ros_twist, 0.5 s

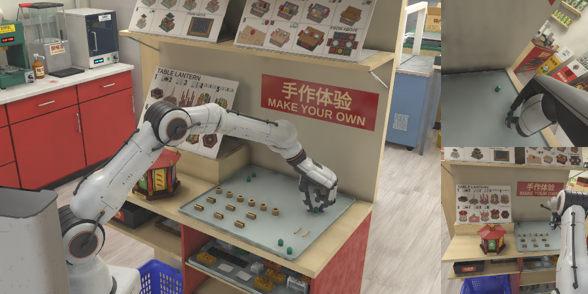R 587 -576 28, -1 1 -100, 16 -99 -1, 6, tips 22 47 177, 22 86 178, 9 62 106, -14 57 94, -30 55 85. Base. Camera -814 -572 831, 90 21 -39, 22 -97 0

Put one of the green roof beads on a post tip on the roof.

twist: {linear: {x: -0.001, y: -0.001, z: -0.001}, angular: {x: 0.00, y: 0.00, z: 0.00}}
gripper: {position: 0.000}
thumb: {thumb_x: 0.000, thumb_y: 0.016, thumb_z: -0.003}
index: {index_x: 0.001, index_y: -0.015, index_z: -0.003}
middle: {middle_x: 0.000, middle_y: 0.000, middle_z: -0.002}
ring: {ring_x: 0.000, ring_y: 0.000, ring_z: -0.003}
little: {little_x: -0.001, little_y: 0.000, little_z: -0.002}
cmd_vel: {linear: {x: 0.000, y: 0.000}, angular: {z: 0.000}}
